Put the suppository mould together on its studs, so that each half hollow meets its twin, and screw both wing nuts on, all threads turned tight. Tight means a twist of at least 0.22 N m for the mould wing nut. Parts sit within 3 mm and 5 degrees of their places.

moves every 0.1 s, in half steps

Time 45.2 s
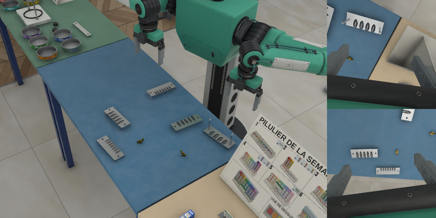C543 R488712554500600500575500434110e441672633 L576736517500600501575501434110e666698527

R499498503 L499498503
B500500506
B500500521
B500500538
B500500549
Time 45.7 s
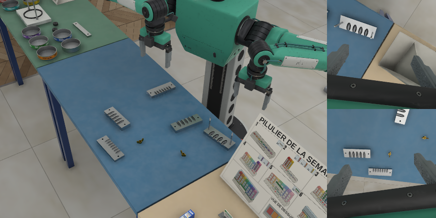C543 R497712547500600500580500440110e443672625 L587736518500600501580501440110e674698534

R503498503 L503498503 B500500552
B500500547
B500500534
B500500516
hold
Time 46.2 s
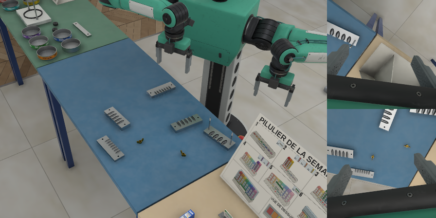C543 R512712539500600500587500451110e449672608 L605736521499600501587501451110e691698550

hold
hold
hold
R489512505500510500460 L502490493
R473532508500526500460 L504480478500500500460
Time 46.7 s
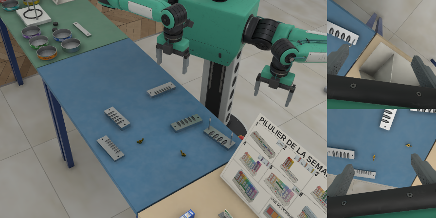C543 R510714539500600501584500446089e448672608 L605735519499600501587501451110e691698550

R451558510500546500464 L505466455500500500460
R435580513500562500500 L511454436500500500464
R425596516500572500500e449530534 L515448429
R423598516498576501500 L513450431
R423598516498578501500 L512460449
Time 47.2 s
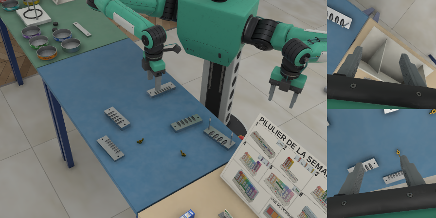C543 R491738542500600500535500406064e436679616 L608723501499600501587501451066e686693547

R423600516500578500500 L507474469
R422600517500576500500e462536528 L502486487
R422600517498576501500e465534529
R422598517498578501500e468538526
R423600516500578500500e471544521
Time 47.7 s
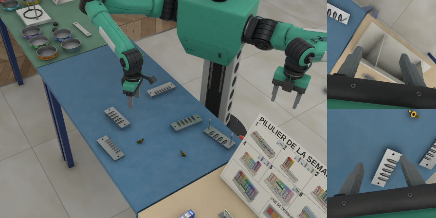C543 R470766546500600500463500407064e425689625 L609721498499600501587501451066e685691546

R425596514500574500500e476542517
R431588512498568501500
R447566511498552501500
R467540510500534500500
R485518505500516500500
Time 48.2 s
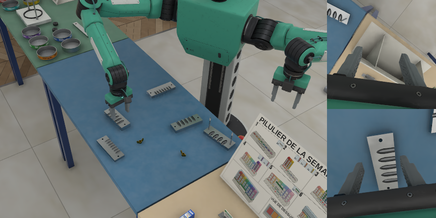C543 R456785549500600500424500435064e420698629 L609721498500600501587501451066e685691546

hold
hold
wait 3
R501496504 L500496506
hold
hold
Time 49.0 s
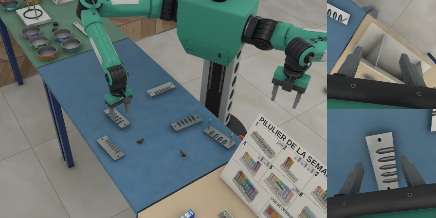C543 R456785549500600500423500436064e420699629 L609721499500600501587501451066e685691546

hold
R492512509
R487528514
R489538514
R492540509
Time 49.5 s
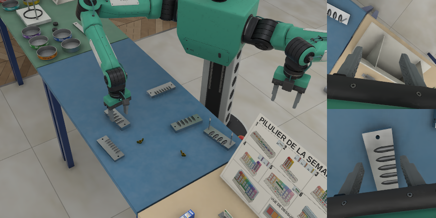C543 R454790550500600500423500436064e419701630 L609721499500600501587501451066e685691546

R495536506
R499528504
R501516502
hold
hold
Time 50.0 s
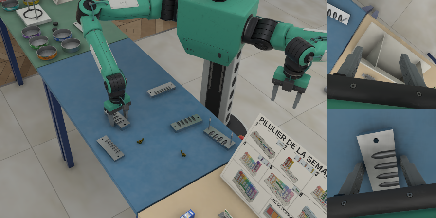C543 R453796551500600500423500436064e419705630 L609721499500600501587501451066e685691546

R499498504500500500471
hold
R501498502
hold
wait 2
R508484498
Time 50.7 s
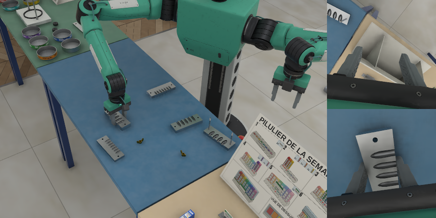C543 R454796551500600500423500436047e419705630 L609721499500600501587501451066e685691546

R522470491e512480484
R558460477
R591458463
R611460453501498502500
R617464451498496501500
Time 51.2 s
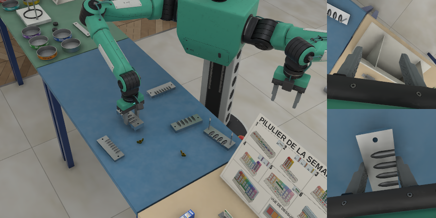C543 R472788543499600501424500435047e427700618 L609721499500600501587501451066e685691546

R617468451e569486422
R617468451500498500500e577486421
R617468451500496500500e582492424
R618470453e585500427
R617472451498498501500e589498434
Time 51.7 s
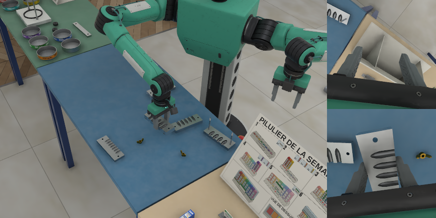C543 R504780528499600501426500433047e447697597 L609721499500600501587501451066e685691546

R617472451498498501500e596502436
R617472451e602506441
R617474451500498500500e608508448
R613474452
R607476458498496501500
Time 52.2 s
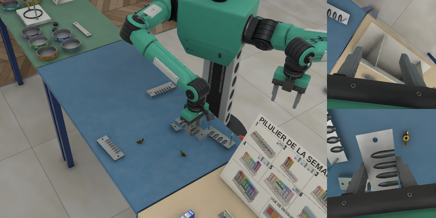C543 R536774514499600501427500432047e476697582 L609721499500600501587501451066e685691546

R578480469
R547486482
R521492492
hold
hold
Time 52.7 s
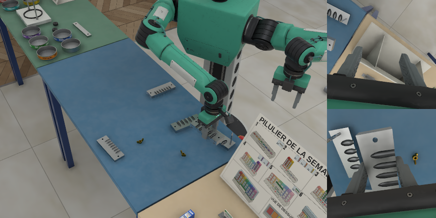C543 R549771509499600500428499431047e488699578 L609721499500600501587501451066e685690546

hold
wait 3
R497496505
hold
hold
hold
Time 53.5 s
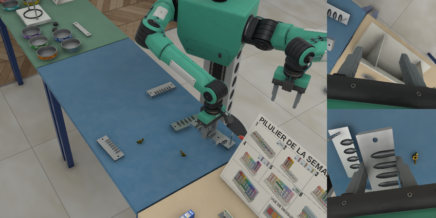C543 R549771509499600500428499431047e488699578 L609721499500600501587501451066e685691546

R510496514
R524498526
R538498537
R546498543501500498500
R547500547
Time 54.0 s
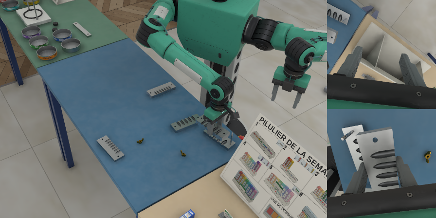C543 R556772516499600500428500431047e489698578 L609721499500600501587501451066e685691546

R547500547
R538498539
R529498529
R516504518
R504506507
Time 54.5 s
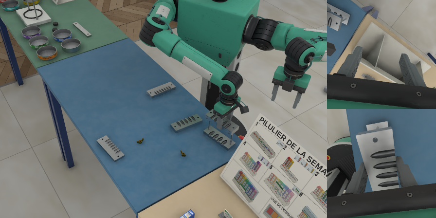C543 R566773524500600500428500431047e492696578 L609721499499600501587501451066e685690546

R499506502
R499504502
R499502504
R499502504
R499502502
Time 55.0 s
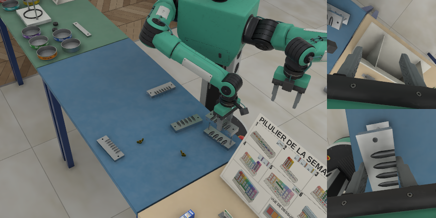C543 R566775524500600501428500431047e492698578 L609721499500600501587501451066e685690546

R499502502
R499500502
hold
hold
R498502501503500497500
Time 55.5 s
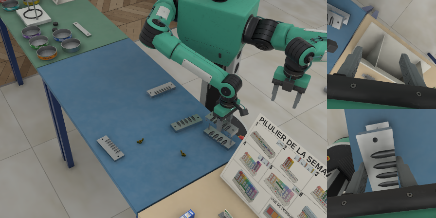C543 R566776524500600501428500431047e492698577 L609721499500600501587501451066e685690546

R499508498507500494500
R498508499
R499506502
R502502506498500501500
R504498507497500503500
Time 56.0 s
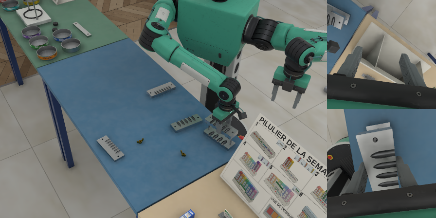C543 R566779524503600503428504431047e492701577 L609721499500600501587501451066e685690546

R502496506493500506500
R500496506490500509500
R497496503
R496496501500500500500
R494496500507500494500
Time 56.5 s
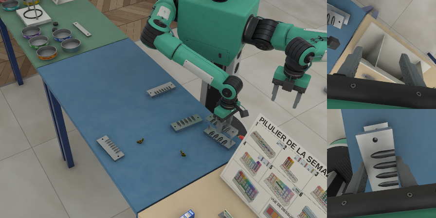C543 R566779524498600499428498431047e493699577 L609721499499600501587501451066e685691546

R495496504510500491500
R498496507
R502498506
R503498503497500503500e513490500
R501498502495500506500e515490500
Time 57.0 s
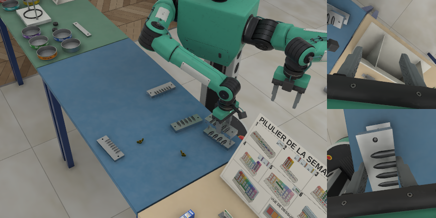C543 R565779524502600502428503431047e492700577 L609721499500600501587501451066e685690546

hold
R501498502
R501500502
hold
R499498502
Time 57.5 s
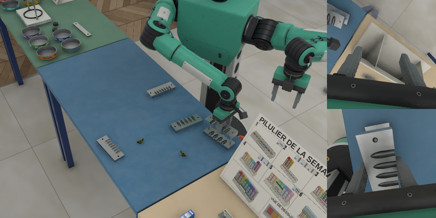C543 R566780524500600501428501431047e493700577 L609721499500600501587501451066e685690546

hold
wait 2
R499506504
R499518504
R501530502
R501538502
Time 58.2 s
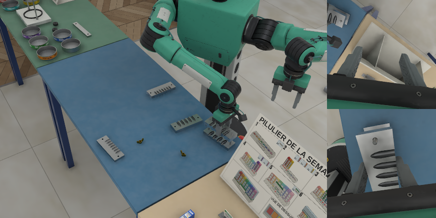C543 R566784524500600501428501431047e493702576 L609721499500600501587501451066e685690546

R499538504
R499532504
R499520502
R501510502
hold
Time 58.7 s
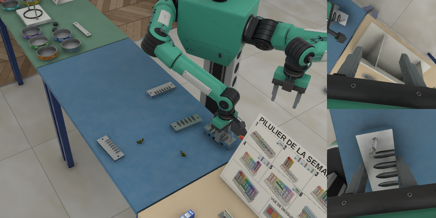C543 R566793524500600501428501431048e494707576 L609721499500600501587501451066e685690546

R499498504
hold
R499496504500500500500
R499498502500500500516
hold
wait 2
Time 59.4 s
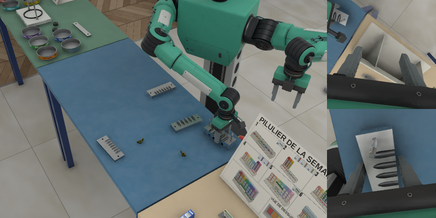C543 R566793524500600501428500431063e494707576 L609721499500600501587501451066e685690546

hold
hold
R499496504
R499480504
R495464506500494500500
R472456527499464498500
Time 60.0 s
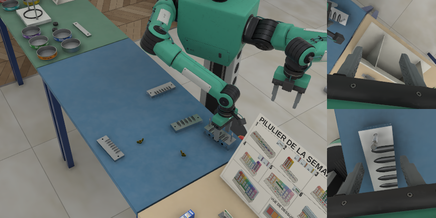C543 R565788525500600501431500427064e493705576 L609721499499600501587501451066e685690546

R446460551499428498500
R421472571498404501500
R410488583498390501500
R408498585500388500500e395492541
R413502582502394499500e406498542
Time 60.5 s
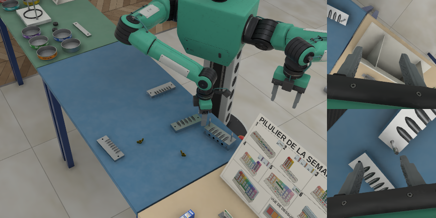C543 R543784545500600499518499402064e467699585 L609721499500600501587501451066e685691546

R435502563502420501500
R460502541501450502500
R481502520500474500500
hold
hold
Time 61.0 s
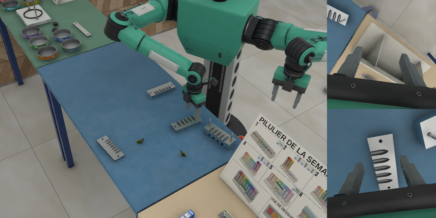C543 R535784552500600499550499413064e455699591 L609721499499600501587501451066e685691546

hold
R494508500
R491518496
R485528492502500501500
R485536490
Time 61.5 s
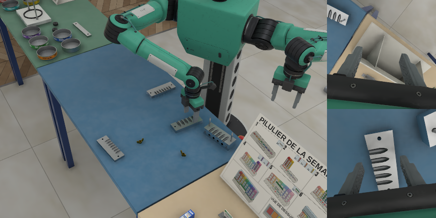C543 R533789550500600501549501413064e455701590 L609721499500600501587501451066e685690546

R490536493
R495532497
R499524502
R499518502
R499510502
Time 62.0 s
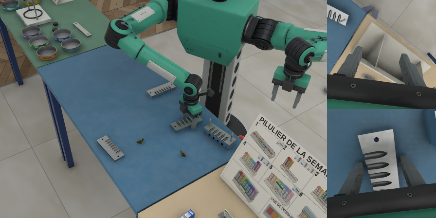C543 R532797549500600501549501413064e455707589 L609721499500600501587501451066e685690546

hold
hold
R499498502500500500471
hold
hold
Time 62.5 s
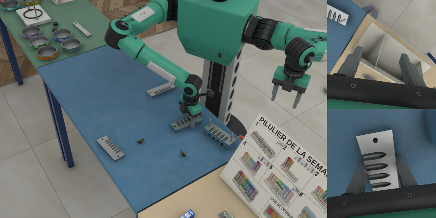C543 R532797549500600501549501413047e455707589 L609721499500600501587501451066e685690546

hold
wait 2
R499484502498510494500 L483500513502496506500
R497470503498524486500 L464504527502492514500e501500502
R488452508500552471500e438496543 L434510546506486527500e505508503
R476440511502578456500e408502571 L408514564511482538500e507514502
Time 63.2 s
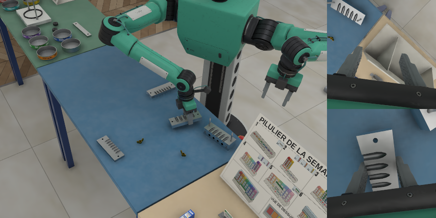C543 R530790550515599498522495403047e448706594 L598723505485599504589516458066e686691546

R469432513509592445500e393516590 L394518573515478544500e506518500
R465432516519592442500e398530599 L389518576515476545500e508522500
R463432515530590439500e410538604 L387518577520476546500e505520496
R463432515538586437500e420544605 L390516578522478548500e501518496
R461432516547580434500e432548603 L388516579524480547500e500516492
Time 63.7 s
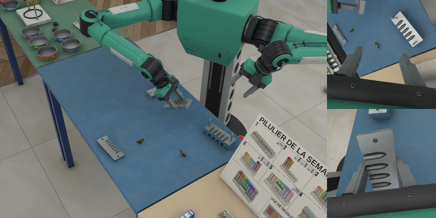C543 R521772554561578487446530422047e422713622 L569728526445582513581557484066e687696546

R459432516553572432500e446548599 L390514578524480547500e490512486
R457430517561566432500 L389512576528482546500e481504478
R455430517569558430500 L390512578531484547500e468498470
R455430517573546429500 L391512578531486547500e455494459
R453430518577538427500 L393512577530486545500e435488448
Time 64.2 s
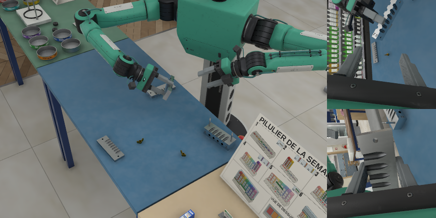C543 R509753558591536481463593495047e411725647 L539732547414548519551585514066e680695539

R455432517577528429500 L393512577532490545500e411478437
R457436517574518432500 L394512579534492546500e379478427
R466452512554510449500 L401510573533494542500e361500424
R479468508534504467500 L410508570530496539500e358534427
R493482504518500484500 L434506553524498531500e388550445
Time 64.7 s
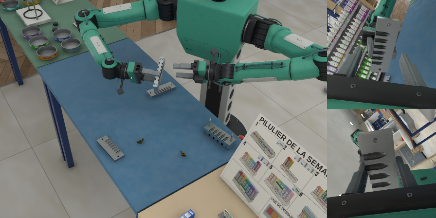C543 R499741561598501478510588546047e409732658 L513735565403508522517589543066e648693521

L460504535514498521500
L484500517507500510500
L496498507
L501498502501500502500
hold
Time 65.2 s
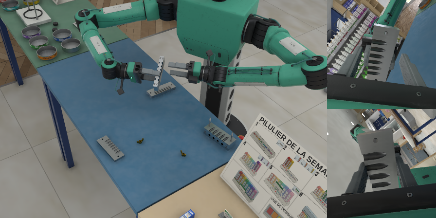C543 R499740561598500479510588547047e409732658 L509735568402500522510587547066e638699517

R501498502
hold
hold
L502498501
L504500501
hold
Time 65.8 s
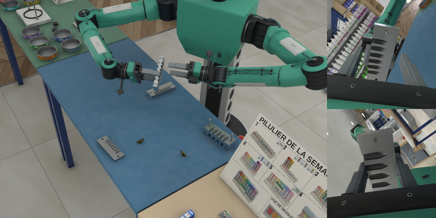C543 R499740561598501479510588547047e409732659 L509736568402500522510587547066e638699517

hold
hold
L487504500
L472508496
L460508497499498502500
L459506502
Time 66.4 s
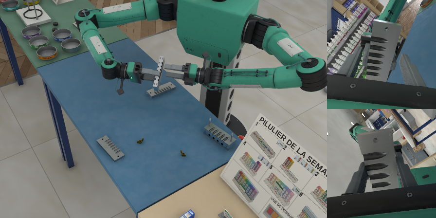C543 R499740561598501479510588547047e409732659 L504737567402499521509588547066e632700516

L464502506
L473498508
L485498506
hold
hold
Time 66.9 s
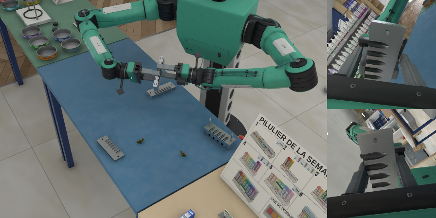C543 R499740561598500479510588547047e409732659 L497738568402499521509588547066e624699515

L504498501500500500469
hold
hold
hold
hold
hold
